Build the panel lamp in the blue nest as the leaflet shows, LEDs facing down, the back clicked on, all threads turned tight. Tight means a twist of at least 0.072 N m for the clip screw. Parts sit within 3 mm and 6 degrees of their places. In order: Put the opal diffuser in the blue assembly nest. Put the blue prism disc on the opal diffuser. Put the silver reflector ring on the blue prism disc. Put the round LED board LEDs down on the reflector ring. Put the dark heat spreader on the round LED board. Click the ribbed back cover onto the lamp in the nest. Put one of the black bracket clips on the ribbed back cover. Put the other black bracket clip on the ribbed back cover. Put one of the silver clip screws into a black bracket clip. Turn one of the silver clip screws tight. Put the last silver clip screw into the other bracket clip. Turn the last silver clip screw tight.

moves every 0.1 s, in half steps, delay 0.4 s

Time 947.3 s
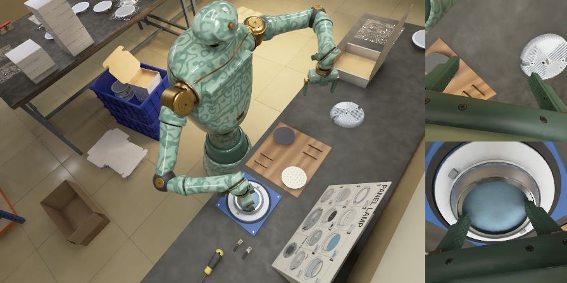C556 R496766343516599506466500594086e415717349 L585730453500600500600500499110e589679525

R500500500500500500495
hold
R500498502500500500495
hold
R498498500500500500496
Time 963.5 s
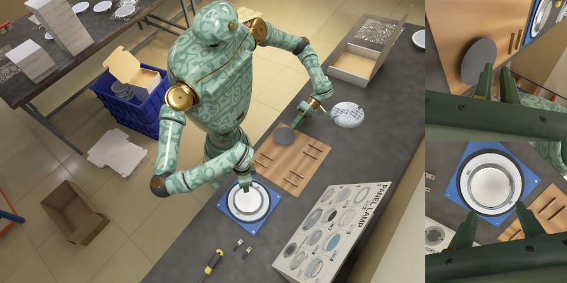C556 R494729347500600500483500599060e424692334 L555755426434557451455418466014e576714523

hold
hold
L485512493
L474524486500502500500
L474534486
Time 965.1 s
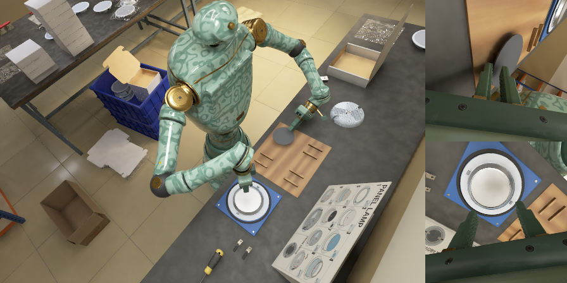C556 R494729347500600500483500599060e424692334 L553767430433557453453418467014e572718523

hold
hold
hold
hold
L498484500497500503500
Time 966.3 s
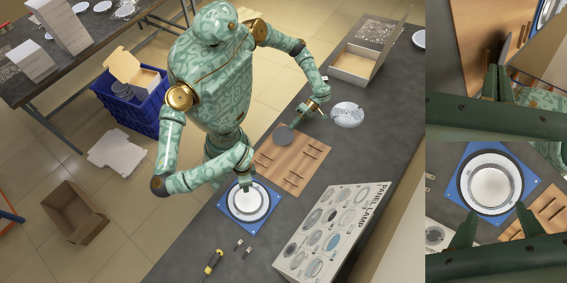C556 R494729347500600500483500599060e424692334 L552759429428548450460412472001e572718525

L441478400e507524413
L440484396e499526405
L438488396e492526400
L440490396e486520398
L438492394e478516397
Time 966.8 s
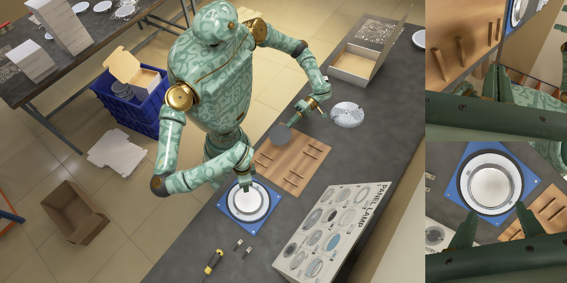C556 R494729347500600500483500599060e424692334 L545746418426543448465410475001e574718518

L440496396e472510397
L438498396e466504396
L438498394e458498394
L440502396e451494399
L441506400e444488401
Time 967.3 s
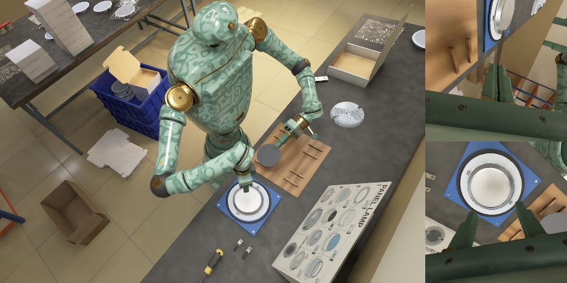C556 R494729347500600500483500599060e424692334 L528743390425542449465409476001e572724490

L445508408e444484411
L453510420
L467514445
L481516467
L491510486
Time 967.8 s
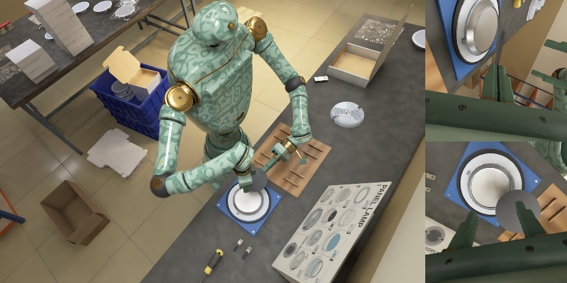C556 R494729347500600500483500599060e424692334 L510744360425542449465409476001e556722457

hold
hold
L502500500
L500502500
L500512500
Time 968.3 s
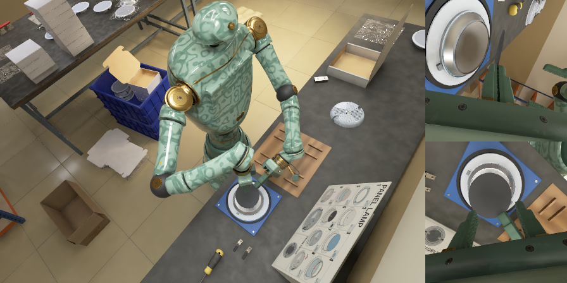C556 R494729347500600500483500599060e424692334 L503747349426542449465409476001e549720449

L502522502
L500528502500500502500
L498528502
L498524502
L498516500
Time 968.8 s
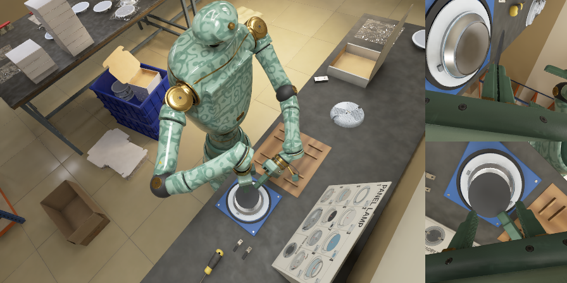C556 R494729347500600500483500599060e424692334 L503749349426543448465410476001e548721449

L498510500
hold
hold
hold
L502498500500500500513
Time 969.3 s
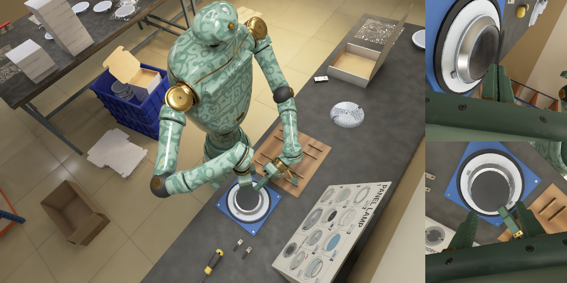C556 R494729347500600500483500599060e424692334 L503755349425542448466409476001e545722449

hold
hold
hold
hold
hold
hold
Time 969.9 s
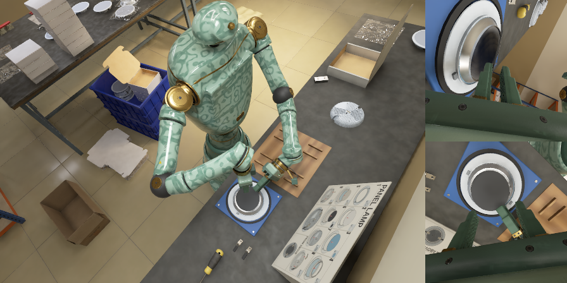C556 R494729347500600500483500599060e424692334 L503755348425542448466409476014e545722449

hold
L500502502503500495500
L500508502507500487500
L502514500509500486500
L504520501509500490500
L505520505506500493500
L505516507503500495500
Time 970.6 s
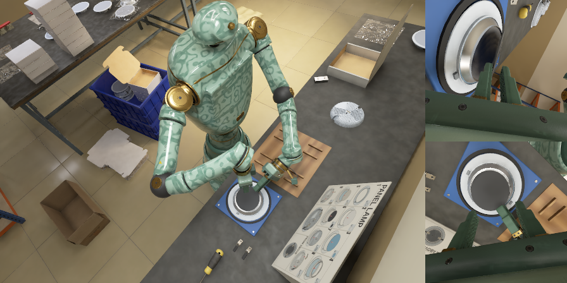C556 R494729347500600500483500599060e424692334 L503756349427547449462412473014e545721448

L508508508503500497500
L510498509
L514484511
L517466514
L518456512
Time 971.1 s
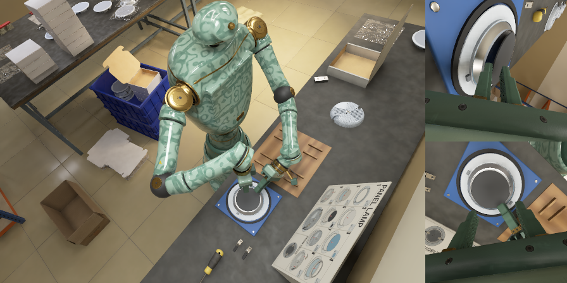C556 R494729347500600500483500599060e424692334 L505760350431554452456416469014e546720448

L516460510e532486511
L510474509500500500500
L503488505
hold
hold
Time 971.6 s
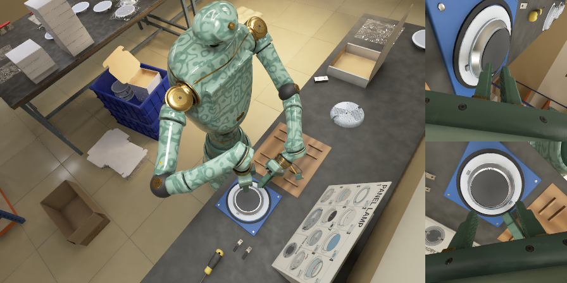C556 R494729347500600500483500599060e424692334 L509752353431554452456416469014e553718451

L486504491501500496500
L473512482504500493500
L463518475506500491500
L458520470508500492500
L454520467509500490500
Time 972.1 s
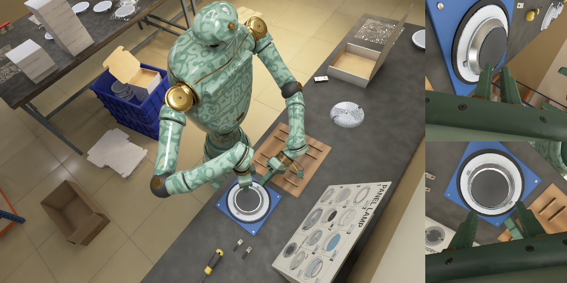C556 R494729347500600500483500599060e424692334 L509751353431555452455416469014e554718451

L456520469507500487500
L465520476505498489500
L475520484504498493500
L487518493
L496514499
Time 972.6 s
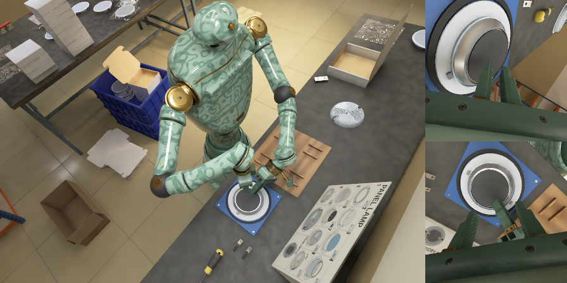C556 R494729347500600500483500599060e424692334 L497757344437564457447423463014e542713439

L502508502
hold
L501498504
L503494505
L508486508
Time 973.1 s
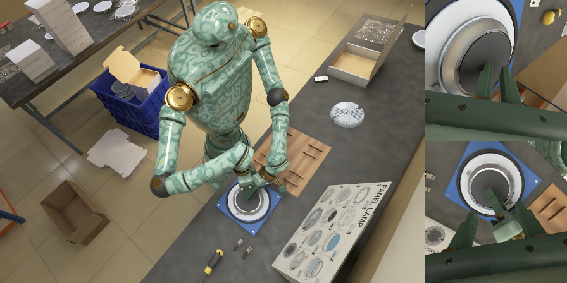C556 R494729347500600500483500599060e424692334 L494761342439567457445425462014e536711436

L516480512
L530472521
L542468530
L540472530
L530480523
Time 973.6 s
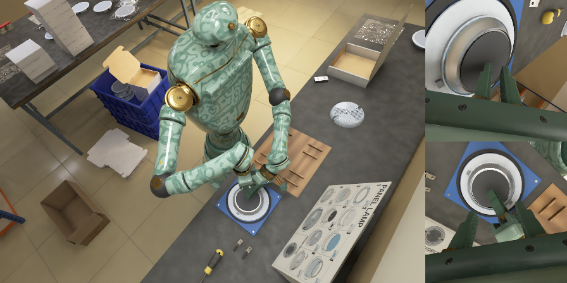C556 R494729347500600500483500599060e424692334 L495759344439567457445426462014e538712438

L514490511
L503496503
hold
hold
hold
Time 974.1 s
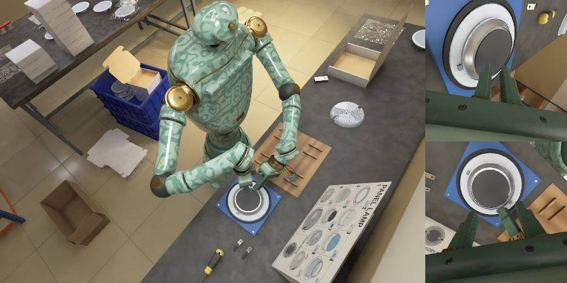C556 R494729347500600500483500599060e424692334 L504753350439567457445426462014e551713445

Re497478495
Re494458490
Re494454490
Re495456493
Re497454493
Re497458495
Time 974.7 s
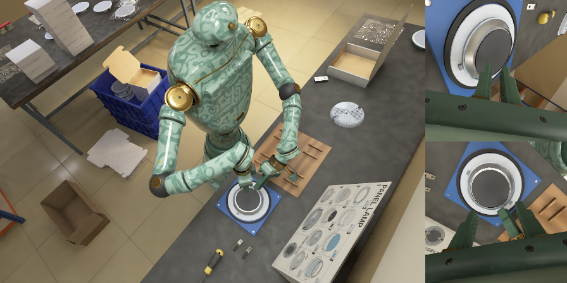C556 R494729347500600500483500599060e424691333 L504753350439567457445426462014e550713444

Re495462497
Re498466498
hold
hold
hold
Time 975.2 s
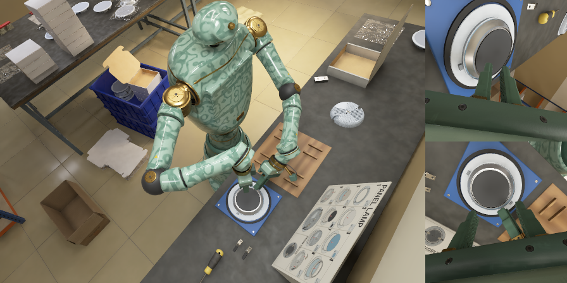C556 R494729347500600499483501599060e423679331 L504753350439567457445426462014e550713444

hold
R500500500500500500520 L514492509504498499540
L533486518511494498540e533484509
L559484528517488496540e550474515
R503498503 L579482539524482493527
R516494512500502500500 L598482549528478492500
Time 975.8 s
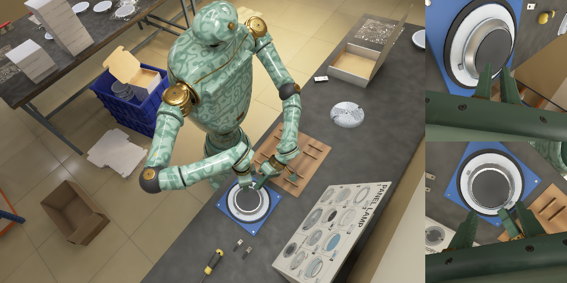C556 R494729347500600500483500599060e423674331 L505753350439567457445426461014e552713445

R532494524 L609482553532476493500
R557498540500502500500 L615482555533474491500
R578502555500502500500 L614484557531472489500
R594506564500504500500 L616484557529472488500
R601510570 L614486557529472488500
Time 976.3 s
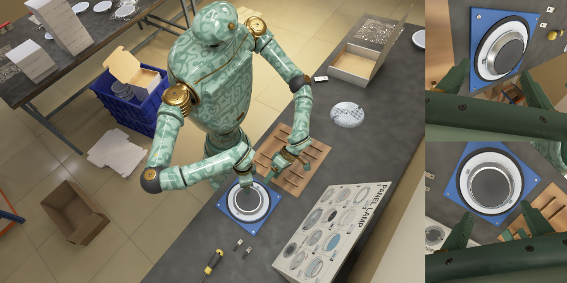C556 R495729347500600500484500599080e424674330 L522749358448577462448437442080e564707450

R604514573500504498500 L614486557530470486500e537448527
R604516573500504498500 L614486557528468486500
R604516573500504498500 L616484557526468483500
R606516573500504498500 L616486559524468483500
R605518571500504498500 L616488559522468483500
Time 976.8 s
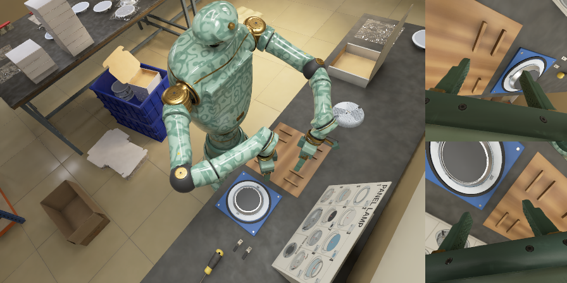C556 R517730362499600500486500599080e451675331 L553745373465590475462462416080e577695459

R603520571 L614488557521466480500
R594522564498502498500 L603490550519470482500
R583522558498504498500 L590494545516474483500
R559518540 L566500533511480488500
R537516525 L542502522506488491500
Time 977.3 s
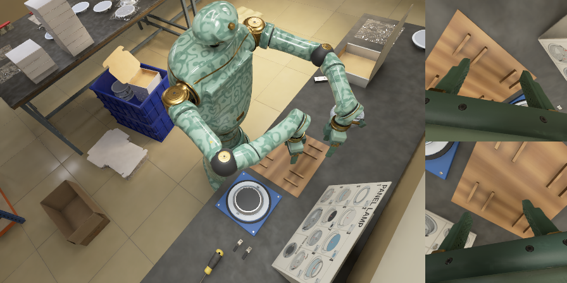C556 R545735381499600500490499600080e483677345 L585742388485598489487487402080e585684466

R518508510501500496500 L520500511503494495500
hold
hold
L498500500
hold
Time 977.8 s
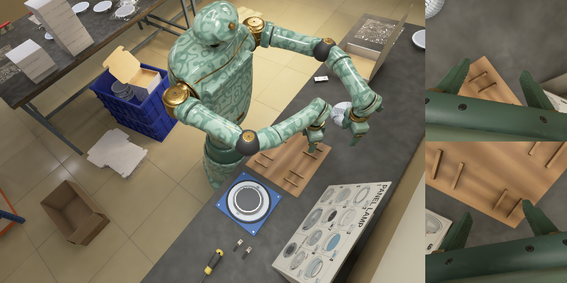C556 R565741394498600500492500600080e500681362 L606741398499600499507499400080e586681468

R500500502
B501502503
B504510513
B509522527
B513532540
B515538548
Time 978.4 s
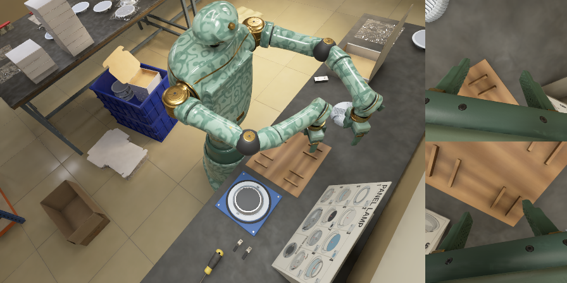C556 R566741395500600500492500600080e501681363 L607741398500600500508500400080e587681468

B516542553
B516541552
B515537547
B512529537
B508519524
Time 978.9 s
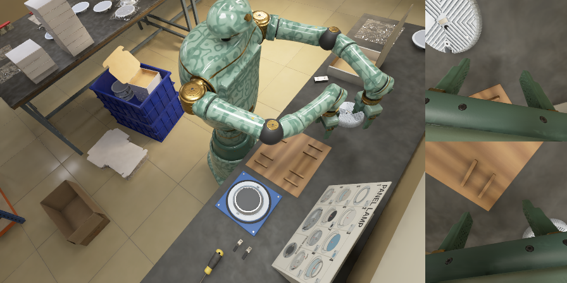C556 R585741414500600500481500598080e524681374 L626741422500600500519500402080e597681488

hold
hold
R495498495
hold
hold
